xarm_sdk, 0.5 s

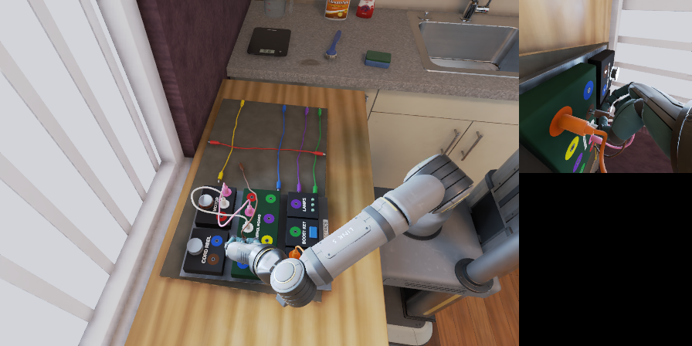R 531 202 965, 5 -76 -65, 100 5 1, 2, tips 11 28 91, 17 46 93, 5 38 52. Base. Camera 448 507 1623, 9 -61 -79, -99 -14 -1
arm.set_servo_cartesian([531.1, 202.3, 965.1, 178.8, 49.2, 92.0])
arm.set_gripper_position(21)
arm.move_thumb(11.3, 27.5, 91.0)
arm.move_index(17.3, 46.0, 92.5)
arm.move_middle(5.1, 38.3, 52.0)
base.move(0.0, 0.0, 0.0)

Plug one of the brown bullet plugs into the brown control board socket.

arm.set_servo_cartesian([530.9, 202.3, 962.7, 178.8, 49.2, 92.0])
arm.set_gripper_position(0)
arm.move_thumb(15.2, 40.7, 83.8)
arm.move_index(18.5, 33.9, 84.4)
arm.move_middle(5.1, 38.3, 53.0)
